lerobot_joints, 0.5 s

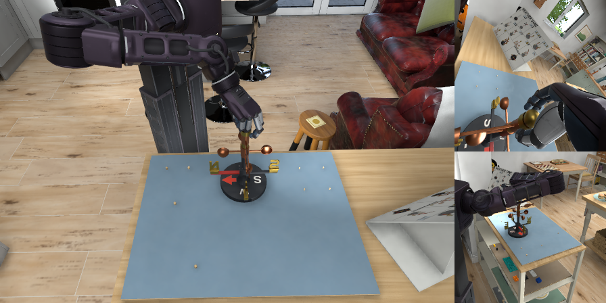R joints 134 66 -135 133 64 -60 73, 439 -220 237, -1 0 -100, 100 1 -1, 32, tips 13 17 104, 20 61 105, 5 61 105, -8 34 54, -18 34 48. Torso joints 767. Base. Camera 732 -639 721, -43 51 -74, 77 64 -1
{"j1.pos": 134.1, "j2.pos": 65.6, "j3.pos": -135.4, "j4.pos": 133.2, "j5.pos": 63.6, "j6.pos": -60.4, "j7.pos": 72.6, "grip.pos": 39, "thumb_x.pos": 13.0, "thumb_y.pos": 17.0, "thumb_z.pos": 104.1, "index_x.pos": 20.4, "index_y.pos": 61.1, "index_z.pos": 105.4, "middle_x.pos": 5.0, "middle_y.pos": 61.4, "middle_z.pos": 104.8, "ring_x.pos": -8.4, "ring_y.pos": 33.8, "ring_z.pos": 53.6, "little_x.pos": -18.5, "little_y.pos": 34.1, "little_z.pos": 47.7, "t1.pos": 767.3, "forward.pos": 0.0, "left.pos": 0.0, "turn_left.pos": 0.0}

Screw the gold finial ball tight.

{"j1.pos": 119.9, "j2.pos": 73.0, "j3.pos": -119.4, "j4.pos": 115.4, "j5.pos": 109.2, "j6.pos": -50.8, "j7.pos": -20.4, "grip.pos": 40, "thumb_x.pos": 13.2, "thumb_y.pos": 16.5, "thumb_z.pos": 104.1, "index_x.pos": 20.4, "index_y.pos": 60.9, "index_z.pos": 105.4, "middle_x.pos": 4.8, "middle_y.pos": 61.1, "middle_z.pos": 104.8, "ring_x.pos": -8.3, "ring_y.pos": 33.7, "ring_z.pos": 55.1, "little_x.pos": -18.3, "little_y.pos": 33.8, "little_z.pos": 49.0, "t1.pos": 765.2, "forward.pos": -0.1, "left.pos": -0.1, "turn_left.pos": 0.0}
